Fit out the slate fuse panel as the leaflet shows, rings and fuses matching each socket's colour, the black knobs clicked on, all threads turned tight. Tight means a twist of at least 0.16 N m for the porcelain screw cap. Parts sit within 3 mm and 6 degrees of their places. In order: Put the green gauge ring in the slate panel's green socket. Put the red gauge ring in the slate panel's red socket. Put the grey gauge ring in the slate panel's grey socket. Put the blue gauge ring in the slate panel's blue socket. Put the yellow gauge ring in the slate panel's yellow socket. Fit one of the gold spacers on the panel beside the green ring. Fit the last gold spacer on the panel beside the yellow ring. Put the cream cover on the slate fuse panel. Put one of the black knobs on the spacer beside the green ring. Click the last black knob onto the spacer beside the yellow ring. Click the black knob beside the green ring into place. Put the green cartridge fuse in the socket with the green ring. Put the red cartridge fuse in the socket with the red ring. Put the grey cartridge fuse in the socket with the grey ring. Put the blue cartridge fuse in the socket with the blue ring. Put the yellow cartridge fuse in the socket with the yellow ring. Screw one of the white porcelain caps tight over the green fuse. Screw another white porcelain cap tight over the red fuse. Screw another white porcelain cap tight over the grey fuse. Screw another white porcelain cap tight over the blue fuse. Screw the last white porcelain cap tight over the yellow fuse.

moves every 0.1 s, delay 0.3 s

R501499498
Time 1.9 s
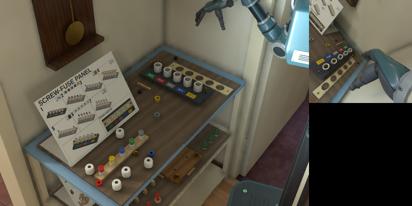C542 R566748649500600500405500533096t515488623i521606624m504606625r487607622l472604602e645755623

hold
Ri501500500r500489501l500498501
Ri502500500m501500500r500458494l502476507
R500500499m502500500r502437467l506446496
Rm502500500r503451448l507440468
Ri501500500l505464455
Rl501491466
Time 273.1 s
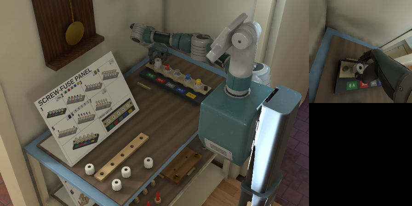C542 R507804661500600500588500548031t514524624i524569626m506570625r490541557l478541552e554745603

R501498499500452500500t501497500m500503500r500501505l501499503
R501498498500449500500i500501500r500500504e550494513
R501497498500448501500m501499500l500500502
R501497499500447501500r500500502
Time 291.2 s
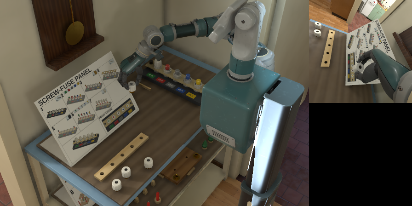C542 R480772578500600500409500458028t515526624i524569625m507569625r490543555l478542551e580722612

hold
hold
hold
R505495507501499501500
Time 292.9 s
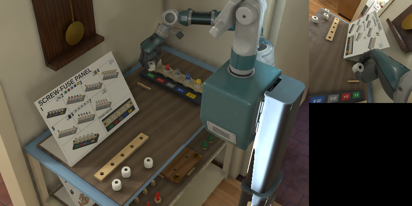C542 R503779623499600500415499447028t515526624i524569625m507568625r490543555l478542551e599723612

R524518545500497500500e486505499
R522520542501496500500e478507500
R517522531501497500500
R511520519
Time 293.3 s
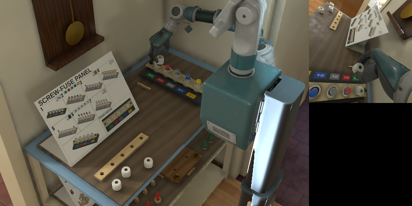C542 R513785642499600499418499443028t515526624i524569625m507568625r490543555l478542551e597725612

R506513507
hold
hold
hold
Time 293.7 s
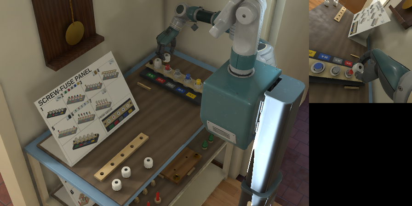C542 R518793652499600500419499441028t515526624i524569625m507568625r490543555l478542551e591728611

Rt503518495i499490497m499493498
hold
hold
hold
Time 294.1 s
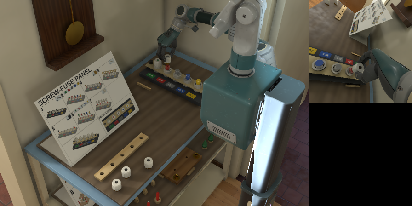C542 R518793652499600500419500441028t515526624i524569625m507568625r490543555l478542551e591728611

hold
R500498498
hold
hold
hold
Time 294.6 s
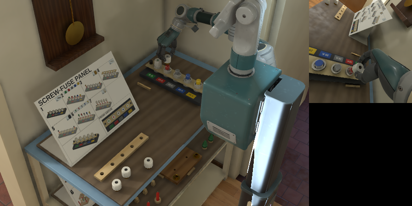C542 R518793652500600500419500441028t516526624i524569625m506568625r490543555l478542551e591728611

R502503498
R503508498
R503513498
R501514498
R501514498t501518495
R501512498
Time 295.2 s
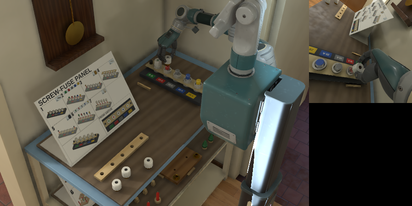C542 R519796652499600500419500441028t516526624i524569625m506568625r490543555l478542551e591730611

R501510498
R500508498
R500504498
hold
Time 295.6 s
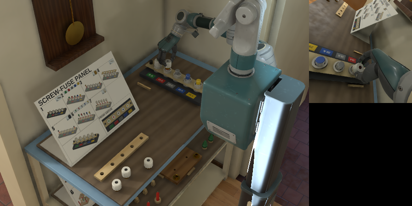C542 R519802652499600500419500441028t515526624i524569625m506568625r490543555l478542551e589732610

hold
R501500499500521500500
R501500499500541499500e549491500
R501499498500548500500
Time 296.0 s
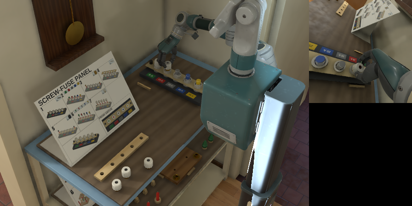C542 R519803652499600500419500441027t515526624i524569625m506568625r490543555l478542551e588733610

R501500498500544500500
R501500498501540500500e526483500
R500500498501536501500
R500500498500532501500
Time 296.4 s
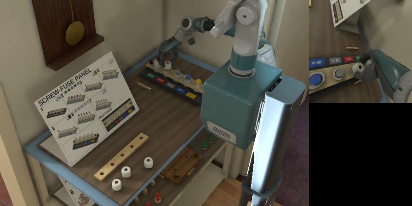C542 R519803652501600500400501494027t515527624i524569625m506568625r490543555l478542551e606729610

R500501498500529501500
R500501498500528500500e501491501
R500501498500530500500
R500501499500532500500
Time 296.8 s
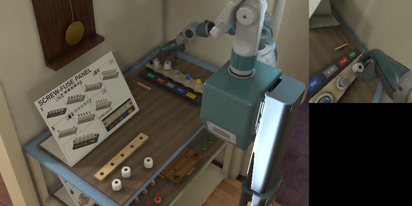C542 R519803652500600501408500538027t515527624i524569625m506568625r490543555l478542551e611723610

R500501499500533500500
R500501499500537500500
R500501499500546499500
R500501499500554499500e467512503
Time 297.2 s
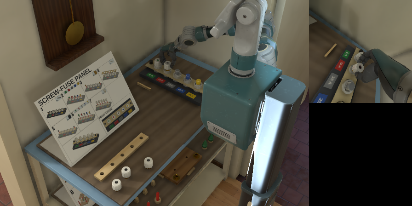C542 R519803651500600500435500576027t515526624i524569625m506568625r490543555l478542551e610722610

R500501500500558499500
R500501500500559499500
R500501499500559499500
R500501499500559499500e446514494
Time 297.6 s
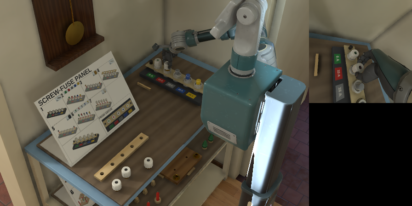C542 R519803651500600500502500600027t514525624i524568625m506567625r490543555l478542551e600727611

R500501499500559499500
R501500499500551499500
R501501498499530499500t507519495
R501501498499511499500
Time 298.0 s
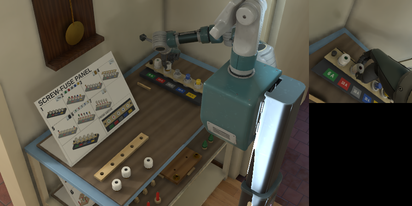C542 R518803652500600500566500575027t512525624i524567624m506567625r490543555l478542551e580733609

hold
hold
R501500499499499500500t505517496i498493499m500495499
R501500499499498500500t502507499i499497500m500498500
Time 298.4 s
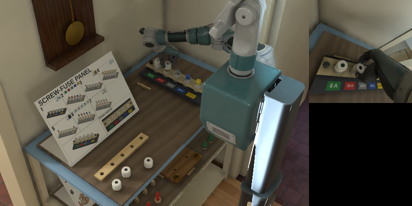C542 R519803651500600500584500555027t513525624i524567624m506567625r490543555l478542551e573734607

Rt500499500i501500500m500501500
R501500499500496499500t500499500i501501500
R500500499500479500500t500499500i500502500m500502500
R500499498500459500500t501499500i500503500m500503500e535490509
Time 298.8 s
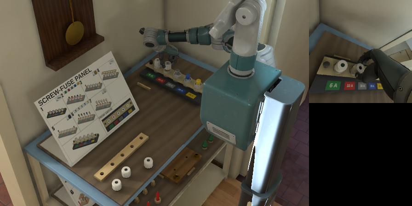C542 R519803652500600500582500557030t513523624i524568625m506568625r490543555l478542551e573734608

R502497498500447500500t501496500i500504500m500504500
R502496497500444500500i500502500
R501497497500444500500
R500497498500444500500i500501500m500501500r500498502l500499502e544484502
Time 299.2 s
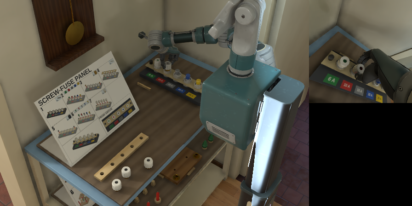C542 R518803652500600500549499587036t514521624i524571625m506571625r490543555l478542551e585731610

R500498498500444500500t501500500m500501500r500499503l500499503
R500497498499445500500i500502500r500498507l501497504
R500498498499451500500t501500500m501501500l501498505
R500498499500458501500r500499503l500500503e515488499
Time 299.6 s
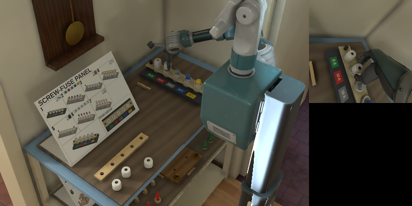C542 R519802652501600501474500597040t514519624i524573625m506574625r490542557l478541552e603725611

R500499499500463501500r500500502l500500503
R500499499500467501500r500500502
R500499499499470501500r500500502
R500499499500471501500r500500502l500500502
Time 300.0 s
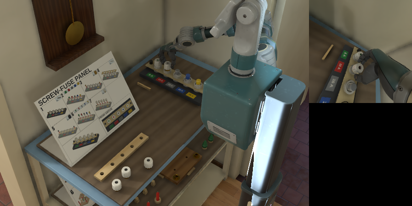C542 R519802651501600501419501559041t514519624i524574625m507575625r490540563l478539558e611721611

R499498500500471501500
R500499499500468501500e493520498
R500499498500465501500e488528497
R501500498500463501500t501502500i500499500m500498500e481530497
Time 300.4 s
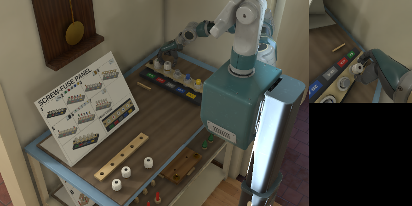C542 R519802652501600500403501523041t514519624i524574625m507575625r490540566l478539560e610721611

R500499498500457500500t501508500i500493500m500492500
R500500498501452500500t500502500i499500500m500499500
R499499498500464501500t500507499i499497500m500497499r500500499l501500499
R500499497500486500500t501512497i499495499m499495498r500500497l501500497
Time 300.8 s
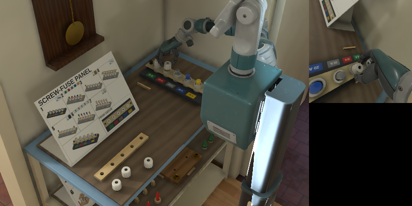C542 R519802652500600500405500469033t515523624i524571625m507570625r490540566l478539560e603731610

R502499499501517499500t501520495i499490498m499490497
R501499499501541499500t501519495r500500497l501500497e542490499
R501499498501548500500t502519495i499492498r500500497l501500497
R500499498500542500500i499491498
